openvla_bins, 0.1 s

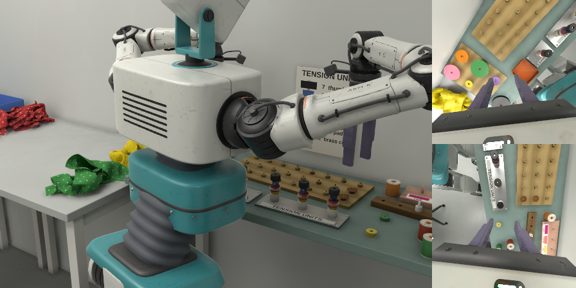R 329 30 1187, 0 95 32, 75 -22 63, 60. L -13 -53 1485, 0 95 32, 23 31 -92, 60. Base. Camera 585, 0 -95 -33

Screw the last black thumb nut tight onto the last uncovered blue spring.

done
